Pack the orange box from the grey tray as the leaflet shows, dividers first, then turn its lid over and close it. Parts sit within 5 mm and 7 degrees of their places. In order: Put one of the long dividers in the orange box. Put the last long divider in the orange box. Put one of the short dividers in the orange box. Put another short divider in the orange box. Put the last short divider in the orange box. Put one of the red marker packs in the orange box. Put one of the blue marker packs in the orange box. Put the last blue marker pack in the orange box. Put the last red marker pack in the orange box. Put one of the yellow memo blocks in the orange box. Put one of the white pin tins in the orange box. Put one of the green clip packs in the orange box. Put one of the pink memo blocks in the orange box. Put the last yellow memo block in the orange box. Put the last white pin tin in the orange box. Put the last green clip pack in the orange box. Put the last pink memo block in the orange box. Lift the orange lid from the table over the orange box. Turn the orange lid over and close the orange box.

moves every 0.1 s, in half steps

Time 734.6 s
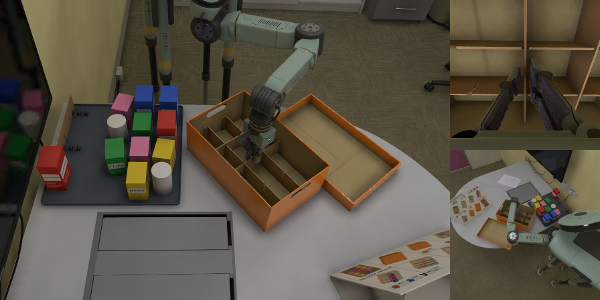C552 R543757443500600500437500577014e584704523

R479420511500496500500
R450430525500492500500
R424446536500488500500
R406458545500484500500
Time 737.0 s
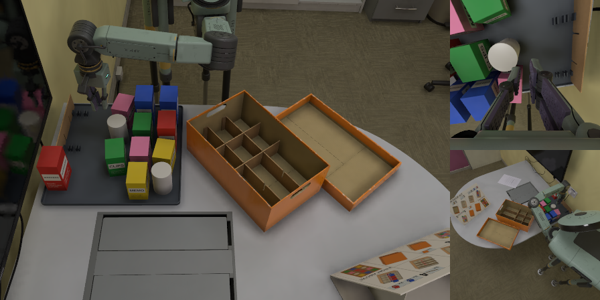C552 R420736472501600500401501514014e509684478

R387510508499480503500
R390510509499480503500
R392508508499482503500
R415506505498486501500
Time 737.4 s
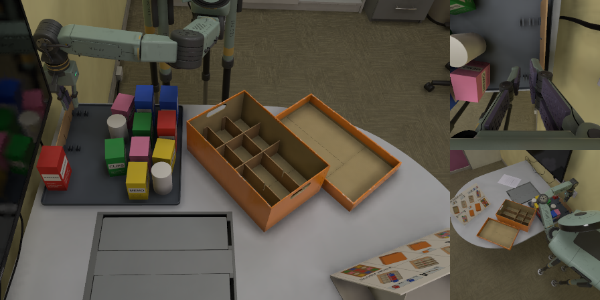C552 R396738474501600501400501500014e486686479

R441504503498490501500
R471502501
R491502500
hold
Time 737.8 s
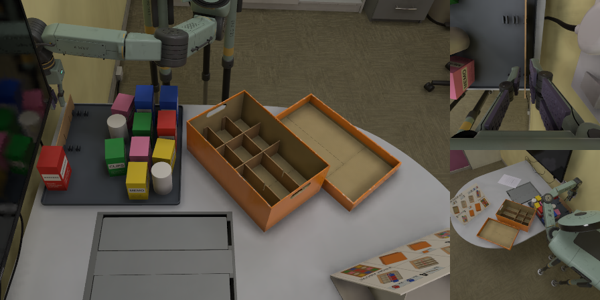C552 R388739475500600500400500496014e478686481

hold
hold
hold
R501530497
R501562497
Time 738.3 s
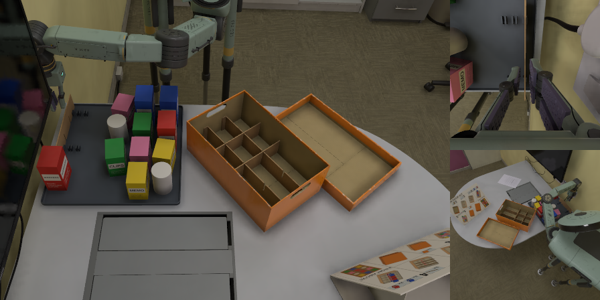C552 R389743474500600500400500496014e478687481

R501580497
R500576500
R500568500
R500552500
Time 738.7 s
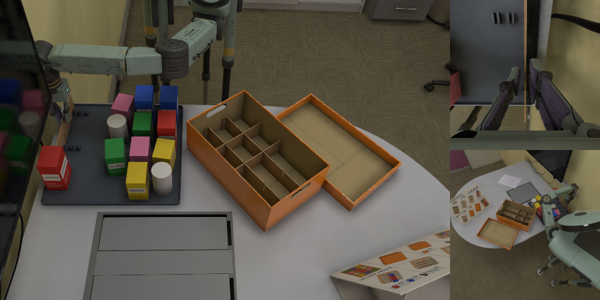C552 R388758474500600500400500496014e479694478

R500528500
hold
R500500500
hold
R500500500500500500486
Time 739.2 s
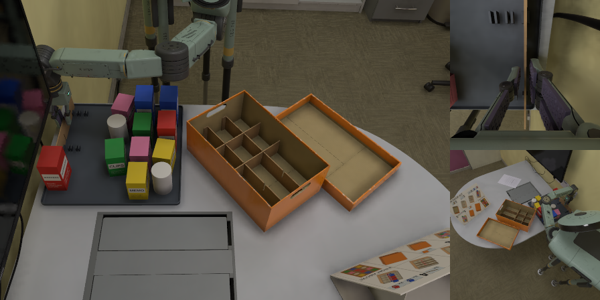C552 R388760474500600500400500496014e479696478

hold
hold
hold
hold
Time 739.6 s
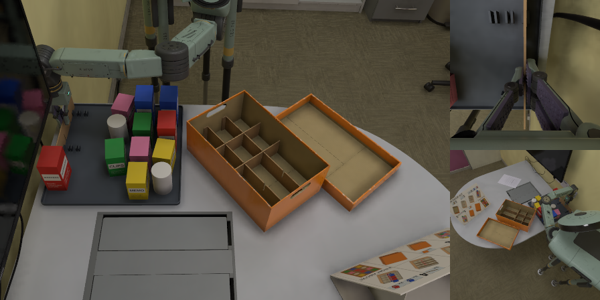C552 R388760474500600500400500496002e479696478

hold
hold
hold
R500470500
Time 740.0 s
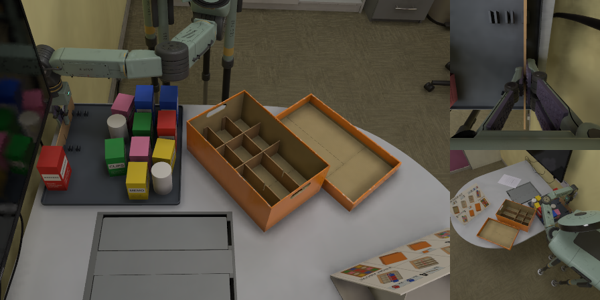C552 R389760474500600500400500496002e479696478

R502440499
R513416500500502500500
R530412498500504500500
R561422496500506500500
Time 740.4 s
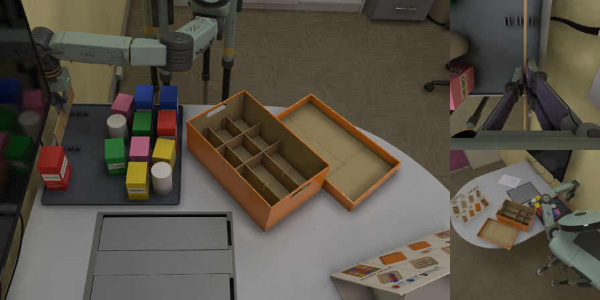C552 R393743474500600500400500498002e482688479

R588438496502510499500e582474494
R603450495502512499500e596502485
R609454494502512499500e599508488
R606460493501512497500e597498498
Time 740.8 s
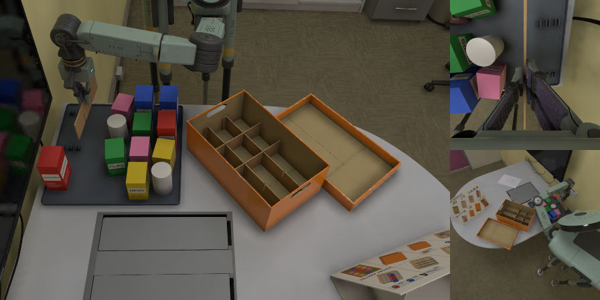C552 R411733473499600500400499505002e501686477

R609460494501512497500e596490507
R609458494501512497500e597492514
R611460493502514499500
R610464487502514499500
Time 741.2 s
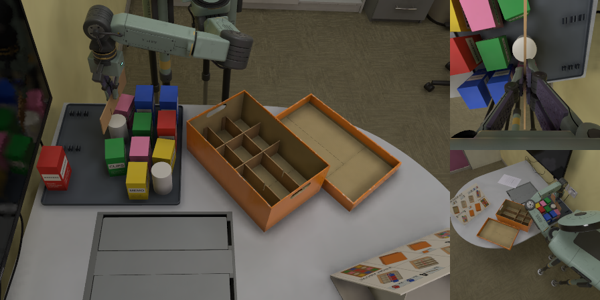C552 R436724472499600500401499515002e522684480

R611472480501514497500e593496529
R610480469501514497500e591500533
R609486463500514500500
R608492456500514500500
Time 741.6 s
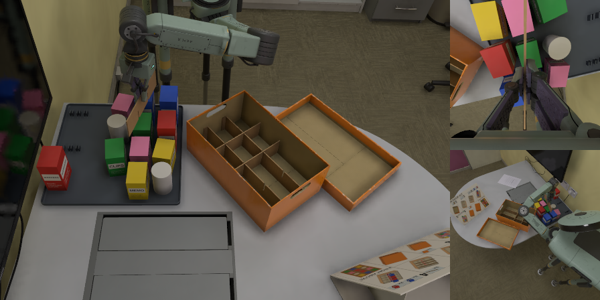C552 R459719465499600500403499525002e541685486

R610494455501512497500
R608492456501512497500e566510538
R608492456500514500500e567492551
R608492456500514500500e562486556
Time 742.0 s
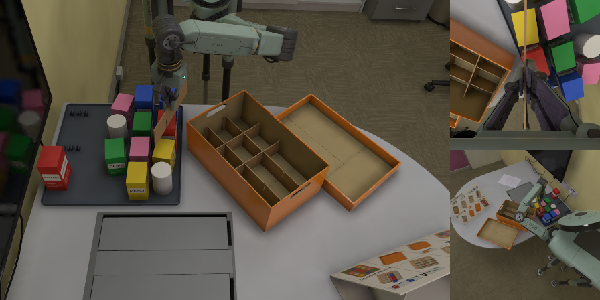C552 R482718456499600500406499534002e555687494

R610492455499514498500
R610492455499514498500e544496543
R605492455499514498500e538490544
R606490457499514498500e532498536
